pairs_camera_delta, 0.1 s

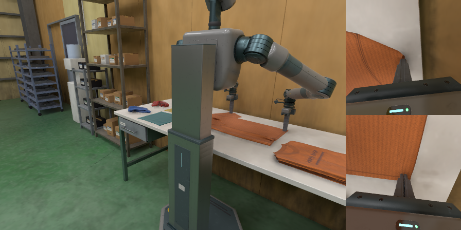R 811 105 1475, 1 96 29, 71 -21 67, 1. L 545 -27 1907, 1 96 29, 71 -21 67, 0. Base. Camera 1356, -1 -96 -30

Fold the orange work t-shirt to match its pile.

R: position x=-2 y=+4 z=-1 rotation rx=-0.1 ry=-0.1 rz=+0.0 grip=+4 | L: position x=-2 y=+4 z=-1 rotation rx=-0.1 ry=+0.0 rz=+0.2 | base forward=+0 left=+0 turn_left=+0.0
